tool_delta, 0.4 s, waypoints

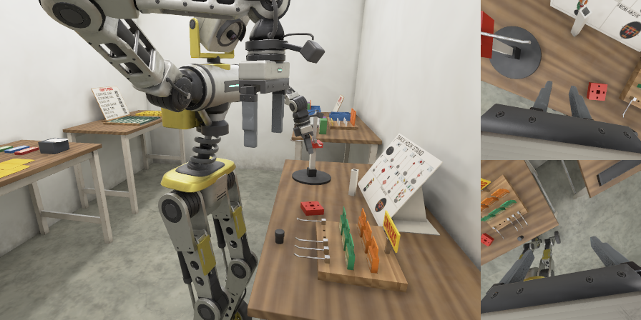R 43 111 500, 0 100 0, -46 0 -89, 110. L 302 350 1210, 29 96 0, -1 0 -100, 34. Base. Camera 1277, 0 31 95, 100 1 0

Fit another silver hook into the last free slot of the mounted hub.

R500500500 L472640549498504506503 B500500500
